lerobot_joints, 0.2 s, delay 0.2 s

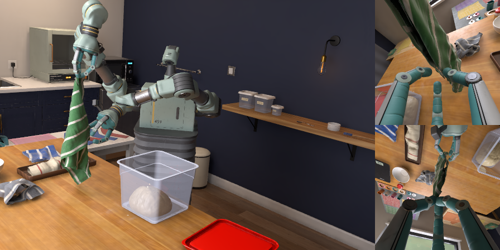R joints 144 29 -116 57 -126 147 106, 518 -324 1365, 18 -18 -97, 80 59 4, 0, tips 0 -9 146, 4 1 143, -6 6 145. L joints 117 -20 -105 97 -159 86 -5, 487 -280 1118, 81 -38 -44, -43 -90 0, 27, tips 0 21 146, 19 -11 146, -18 -11 146. Torso joints 365. Base. Camera 1942 76 1579, -97 1 -25, -1 100 9
{"right_j1.pos": 143.9, "right_j2.pos": 28.5, "right_j3.pos": -115.5, "right_j4.pos": 57.3, "right_j5.pos": -126.3, "right_j6.pos": 146.6, "right_j7.pos": 105.8, "right_grip.pos": 0, "right_thumb_x.pos": 0.0, "right_thumb_y.pos": -8.8, "right_thumb_z.pos": 145.6, "right_index_x.pos": 4.0, "right_index_y.pos": 1.2, "right_index_z.pos": 143.0, "right_middle_x.pos": -5.6, "right_middle_y.pos": 6.3, "right_middle_z.pos": 144.7, "left_j1.pos": 117.0, "left_j2.pos": -19.7, "left_j3.pos": -105.4, "left_j4.pos": 96.9, "left_j5.pos": -159.3, "left_j6.pos": 86.0, "left_j7.pos": -4.6, "left_grip.pos": 19, "left_thumb_x.pos": 0.0, "left_thumb_y.pos": 21.2, "left_thumb_z.pos": 146.3, "left_index_x.pos": 18.7, "left_index_y.pos": -10.6, "left_index_z.pos": 146.4, "left_middle_x.pos": -18.3, "left_middle_y.pos": -10.5, "left_middle_z.pos": 146.2, "t1.pos": 364.6, "forward.pos": 0.0, "left.pos": 0.0, "turn_left.pos": 0.0}

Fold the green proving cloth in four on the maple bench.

{"right_j1.pos": 143.9, "right_j2.pos": 28.6, "right_j3.pos": -115.5, "right_j4.pos": 57.3, "right_j5.pos": -126.3, "right_j6.pos": 146.6, "right_j7.pos": 105.8, "right_grip.pos": 0, "right_thumb_x.pos": 0.0, "right_thumb_y.pos": 0.2, "right_thumb_z.pos": 140.6, "right_index_x.pos": -3.7, "right_index_y.pos": -1.6, "right_index_z.pos": 138.9, "right_middle_x.pos": 3.3, "right_middle_y.pos": -2.0, "right_middle_z.pos": 138.5, "left_j1.pos": 116.6, "left_j2.pos": -18.4, "left_j3.pos": -105.8, "left_j4.pos": 97.5, "left_j5.pos": -159.6, "left_j6.pos": 85.2, "left_j7.pos": -4.7, "left_grip.pos": 19, "left_thumb_x.pos": 0.0, "left_thumb_y.pos": 21.0, "left_thumb_z.pos": 146.2, "left_index_x.pos": 18.3, "left_index_y.pos": -10.1, "left_index_z.pos": 146.1, "left_middle_x.pos": -18.4, "left_middle_y.pos": -10.4, "left_middle_z.pos": 146.1, "t1.pos": 364.6, "forward.pos": 0.0, "left.pos": 0.0, "turn_left.pos": 0.0}
